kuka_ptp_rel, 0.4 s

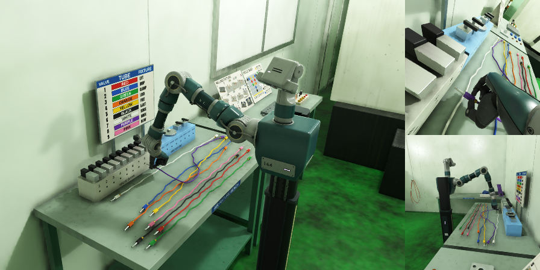R joints 6 118 -85 101 -84 43 -9, 21 -643 44, 9 -18 -98, -100 -4 -8, 2, tips 18 34 107, 18 57 109, 7 45 63, -10 43 56, -22 41 51. Torso joints 749. Base. Camera 1305 349 979, -79 -44 -42, -50 86 4

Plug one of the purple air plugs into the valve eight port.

PTP_REL {A1 0.12, A2 -1.07, A3 -0.32, A4 -3.02, A5 0.47, A6 -0.32, A7 -1.79}
GRIP(0.5)
